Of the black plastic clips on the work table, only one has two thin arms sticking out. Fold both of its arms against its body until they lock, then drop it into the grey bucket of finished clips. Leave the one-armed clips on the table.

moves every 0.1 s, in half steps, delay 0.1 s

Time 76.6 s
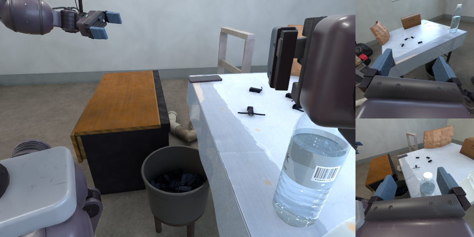C530 R536510297526507596597495475094e473494184 L441519450595507470469538413094e330493416

hold
L507502497
L516506494501502503500
L536516486501506506500
L558526479501510510500
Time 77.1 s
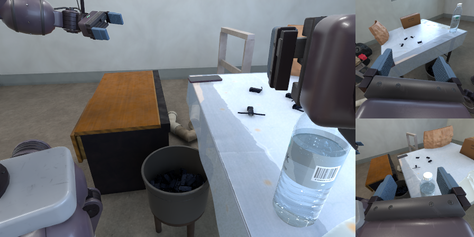C530 R536510297526507596597495475094e473494184 L443520449595508469468538413094e330493417

L574532473501512513500
L584536468503512514500
L588538465502512516500
L589538468502512516500e576494599
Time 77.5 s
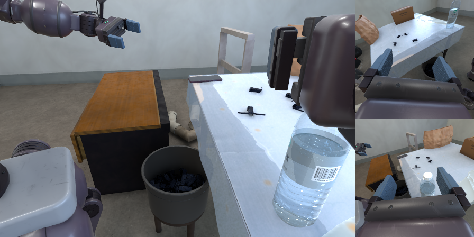C530 R536510297526507596597495475094e473494184 L460527442590517460457535417094e339495431

L589538468502512516500e586492599
L589538468502514516500e598494595
L588538470502514516500e605494588
L585536470503512514500e609492578
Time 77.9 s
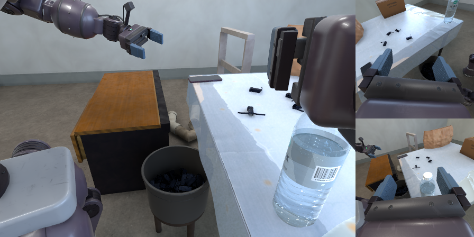C530 R536510297526507596597495475094e473494184 L480536435583526451445530422094e357494452

L582536471503512514500e611494568
L581534473503512514500e608506551
L580536474502510516500e600524534
L581534473502510516500e599538521
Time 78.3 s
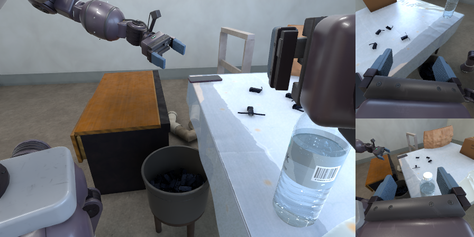C530 R536510297526507596597495475094e473494184 L498544428575535444435526428094e380495466

L584536472502512516500e597552510
L587536472503512514500e601550503
L588538470502512516500e608540500
L589536471502512516500e612534496
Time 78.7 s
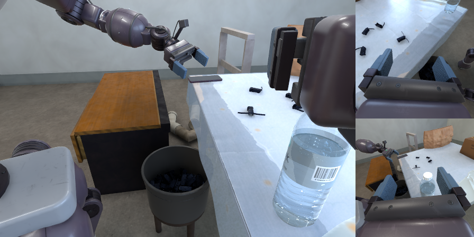C530 R536510297526507596597495475094e473494184 L516552421566543438426519435094e402505469

L588538470500512514500e610534487
L588538470500514514500
L588536470503514514500
L588536470503512514500
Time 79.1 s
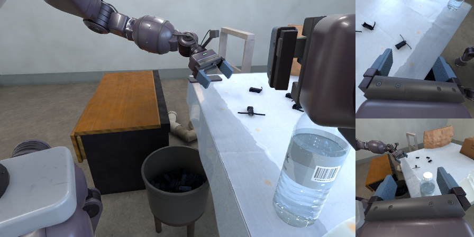C530 R536510297526507596597495475094e473494184 L535560414553550432418510444094e426513466

L585536470502512516500
L579532472501512513500
L569526476502510511500
L547520484502506508500
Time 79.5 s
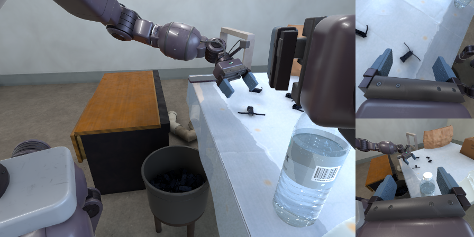C530 R536510297526507596597496475094e473494184 L553567407541556428412502452094e449518457

L527512492
L509506497
L503500499500500500500
hold
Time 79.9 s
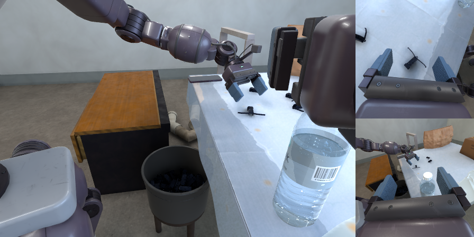C530 R536510297526507596597495475094e473494184 L558570405538557427411500454094e458519452

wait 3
L499500502
hold
L501500503
hold
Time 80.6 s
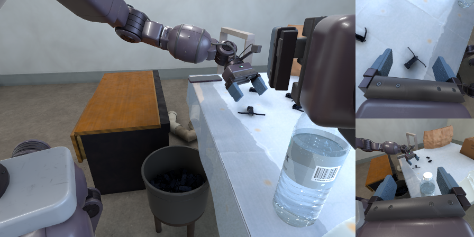C530 R536510297526507596597495475094e473494184 L558570406538557427411500454094e457519452

L500500500
L498502499500500500488
L499506497
L500512493
L500522483500502500500
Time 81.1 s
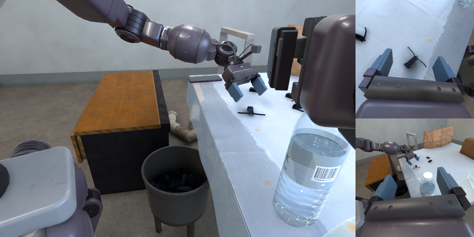C530 R536510297526507596597495475094e473494184 L558570406538557427411500454094e457519452

L498534474
L500540476500502500500
L500538486
L500530493
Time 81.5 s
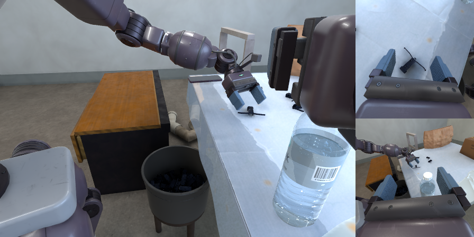C530 R536510297526507596597496475094e473494184 L558577401537557427411500455082e459523448

L499522497
L500512500
hold
hold
